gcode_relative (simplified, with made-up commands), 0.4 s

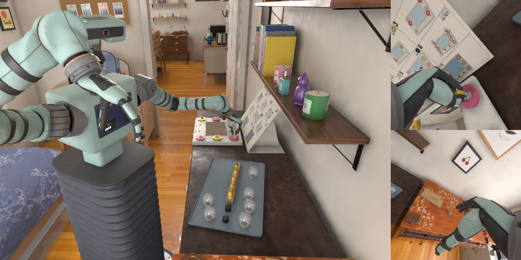R 453 -330 494, 0 0 -100, 100 0 0, 81, tips 13 -10 103, 18 89 104, 3 90 105. L 361 581 67, -9 0 -100, -79 -61 7, 8, tips 14 -26 105, 18 -48 106, 4 -45 105. Base. Camera 810 -661 713, -44 79 -43, 88 48 -2

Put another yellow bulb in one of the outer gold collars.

T2 G91 G1 X0.1 Y-0.1 Z8.4 A0.0 B0.0 C0.4 S32.7
T2 M100 (thumb) -1.2 13.3 0.1
T2 M100 (index) 0.1 -16.0 0.1
T2 M100 (middle) 0.0 -17.5 -0.1
